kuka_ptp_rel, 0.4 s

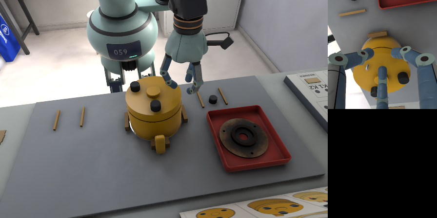R joints -18 27 95 -4 50 60, 484 163 161, 1 0 -100, 77 -64 1, 34, tips 0 -25 146, 22 12 146, -22 13 146. Torso joints 273. Base. Camera 881 52 518, -66 9 -74, 16 99 -2

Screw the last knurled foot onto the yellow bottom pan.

PTP_REL {A1 -8.50, A2 3.00, A3 2.14, A4 -1.65, A5 -4.48, A6 -30.68}
GRIP(34.6)
